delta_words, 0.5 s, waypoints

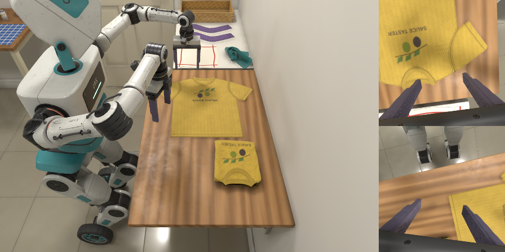R -112 756 786, 0 100 0, 36 0 93, 101. L -14 845 1207, 0 100 0, -100 0 0, 101. Base. Camera 956, 0 74 68, 100 0 0

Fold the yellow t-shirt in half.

R right 24 down 34 away 10 cw 17 close 13 L down 11 tipaway 0 close 14
